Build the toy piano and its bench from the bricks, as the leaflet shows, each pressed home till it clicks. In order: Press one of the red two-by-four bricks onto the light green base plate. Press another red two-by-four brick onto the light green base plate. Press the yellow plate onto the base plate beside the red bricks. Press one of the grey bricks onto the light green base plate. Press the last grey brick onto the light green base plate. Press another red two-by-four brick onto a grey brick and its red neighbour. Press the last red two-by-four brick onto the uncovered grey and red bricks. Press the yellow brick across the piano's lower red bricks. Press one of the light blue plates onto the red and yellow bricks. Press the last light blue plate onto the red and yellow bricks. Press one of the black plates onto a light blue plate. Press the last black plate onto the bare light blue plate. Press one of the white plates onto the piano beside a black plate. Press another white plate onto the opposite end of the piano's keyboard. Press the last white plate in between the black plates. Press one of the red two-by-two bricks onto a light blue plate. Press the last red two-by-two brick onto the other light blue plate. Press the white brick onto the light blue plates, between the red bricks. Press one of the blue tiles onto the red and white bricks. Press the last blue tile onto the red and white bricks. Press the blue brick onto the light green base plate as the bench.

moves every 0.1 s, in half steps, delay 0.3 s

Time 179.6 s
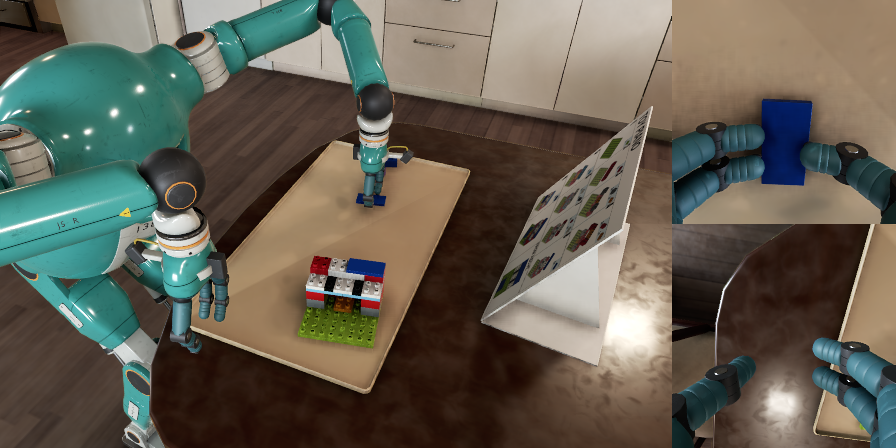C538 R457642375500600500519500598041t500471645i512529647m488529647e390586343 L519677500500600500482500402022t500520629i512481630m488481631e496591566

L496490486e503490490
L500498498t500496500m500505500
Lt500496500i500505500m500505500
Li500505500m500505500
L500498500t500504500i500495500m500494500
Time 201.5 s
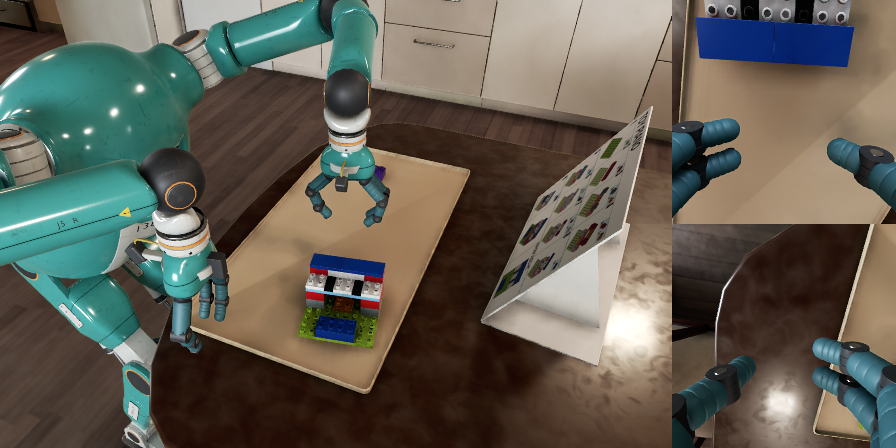C538 R457642375500600500519500598041t500471645i512529647m488529647e390586343 L506647448501600500402501518058t500538636i512463637m488463637e504579525

L503490530
L502496516
hold
hold
hold
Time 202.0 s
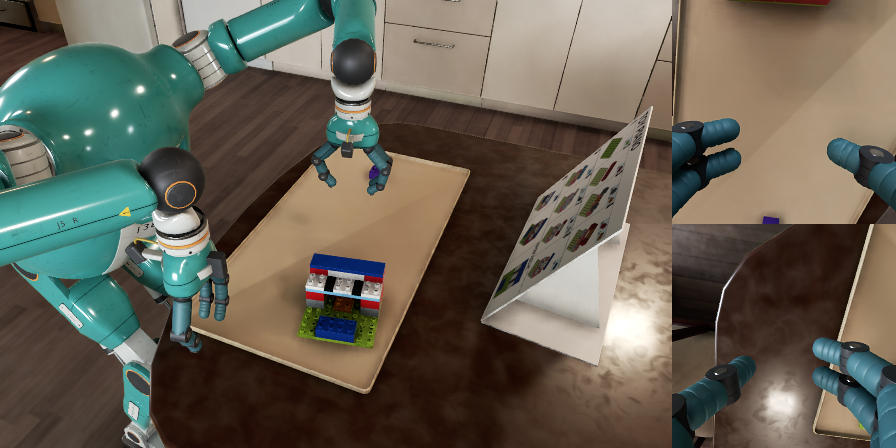C538 R457642375500600500519500598041t500471645i512529647m488529647e390586343 L508642461500600500402500518058t500538636i512463637m488463637e503579536

hold
hold
hold
hold
hold
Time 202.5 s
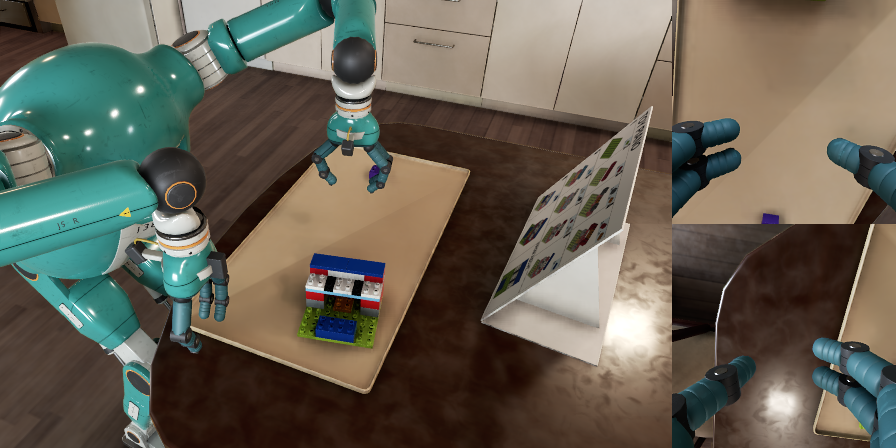C538 R457642375500600500519500598041t500471645i512529647m488529647e390586343 L508642461500600500402500519058t500538636i512463637m488463637e503579536

hold
hold
hold
hold
hold
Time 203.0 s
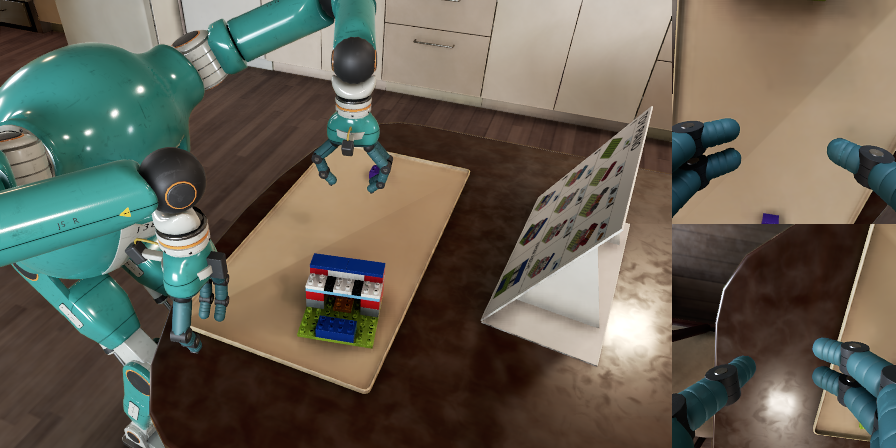C538 R457642375500600500519500598041t500471645i512529647m488529647e390586343 L508642461500600500402500518058t500538636i512463637m488463637e503579536

done
